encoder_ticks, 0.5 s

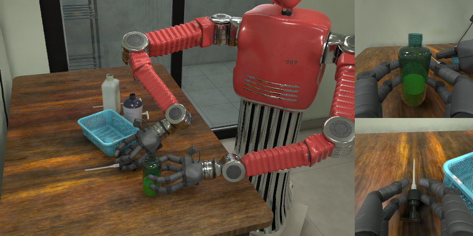R joints 92 43 -111 105 -151 93 30, 623 -341 33, 58 -58 -57, -71 -70 0, 17, tips 18 -16 147, 18 16 147, -18 20 147, -18 -20 148. L joints 72 9 -89 66 -132 -7 -71, 668 -195 62, 47 -88 -13, -88 -47 0, 49, tips 18 33 146, 18 -32 146, -18 -32 146, -18 33 146. Torso joints 321. Camera 1435 248 784, -78 -37 -51, -45 89 3
3099,2537,790,3244,328,3102,2386,17,18,-16,147,18,16,147,-18,20,147,-18,-20,148,2863,2154,1032,2804,541,1973,1243,49,18,33,146,18,-32,146,-18,-32,146,-18,33,146,321

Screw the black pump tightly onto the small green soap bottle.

3126,2553,825,3260,380,3115,2369,17,18,-16,147,18,17,147,-18,10,145,-18,-10,145,2863,2155,1033,2805,541,1974,1242,34,18,16,142,18,-7,139,-18,-7,138,-18,8,139,321
